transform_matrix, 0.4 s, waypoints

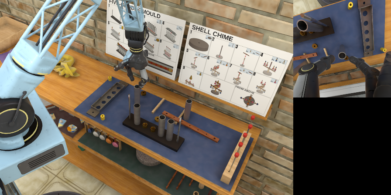R 646 183 170, -1 0 -100, -11 99 0, 43, tips 0 -34 176, 30 125 157, 0 32 178, -30 125 156. Camera 79 -702 1078, 42 58 -70, 82 -57 1
matrix: -0.994 -0.108 -0.011 0.646 -0.108 0.994 0.000 0.183 0.011 0.001 -1.000 0.170; gripper: 0.043; thumb: 0.000 -0.034 0.176; index: 0.030 0.125 0.157; middle: 0.000 0.032 0.178; ring: -0.030 0.125 0.156

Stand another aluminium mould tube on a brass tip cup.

matrix: -0.992 -0.125 -0.002 0.649 -0.125 0.992 0.005 0.184 0.001 0.005 -1.000 0.128; thumb: 0.000 -0.035 0.176; ring: -0.030 0.125 0.157
